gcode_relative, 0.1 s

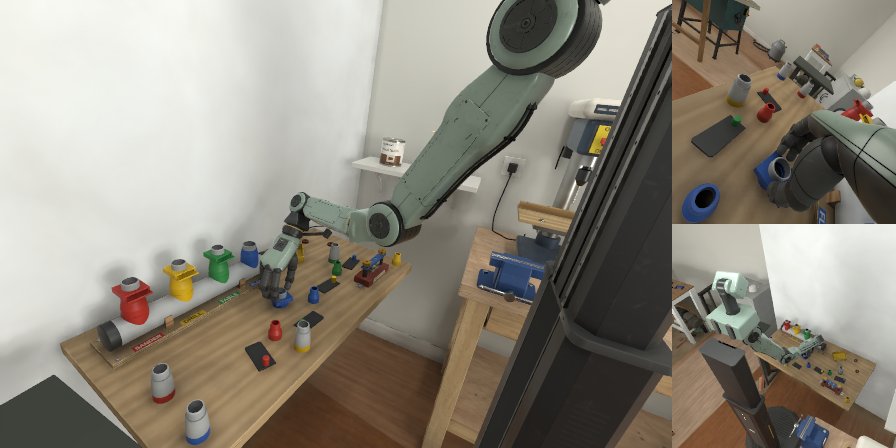R 552 -90 49, 0 0 -100, 10 100 0, 45, tips 20 24 148, 31 88 150, 8 88 149, -14 49 80. Base. Camera 120 588 610, 35 -85 -38, -90 -41 10

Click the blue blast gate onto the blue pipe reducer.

G91 G1 X0.0 Y0.0 Z0.0 A0.0 B0.0 C0.0 S38.1
M100 (index) 0.1 -1.9 0.1
M100 (middle) 0.0 -1.0 0.0
